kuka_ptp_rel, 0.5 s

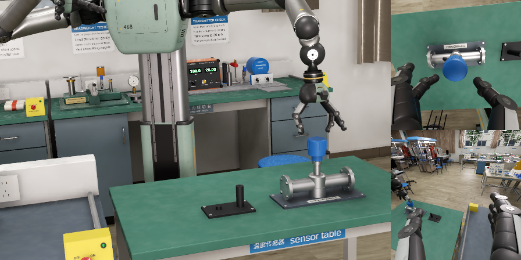R joints 63 59 -30 143 -60 -18 -157, 509 -77 1426, 68 67 -29, 71 -70 7, 126, tips 0 -75 145, 23 74 147, 0 74 147, -23 74 147. L joints 102 74 -127 70 -66 10 -164, 459 652 1027, 2 3 -100, 32 -95 -2, 67, tips 0 44 145, 23 -84 142, 0 -41 147, -23 -91 138. Torso joints 916. Base. Camera 2204 686 1437, -95 -23 -23, -22 97 -5

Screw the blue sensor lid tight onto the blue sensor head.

R: PTP_REL {A1 -0.18, A2 -0.32, A3 -0.25, A4 -0.65, A5 0.13, A6 -0.09, A7 -0.66}
L: PTP_REL {A1 8.02, A2 21.07, A3 6.72, A4 37.67, A5 -7.56, A6 -27.85, A7 13.86}
L: GRIP(81.7)
L: SET_thumb({thumb_x 0.0, thumb_y 1.5, thumb_z -0.6})
L: SET_index({index_x 0.0, index_y -10.3, index_z -7.2})
L: SET_middle({middle_x 0.0, middle_y -1.4, middle_z 0.1})
L: SET_ring({ring_x 0.0, ring_y -6.7, ring_z -5.7})
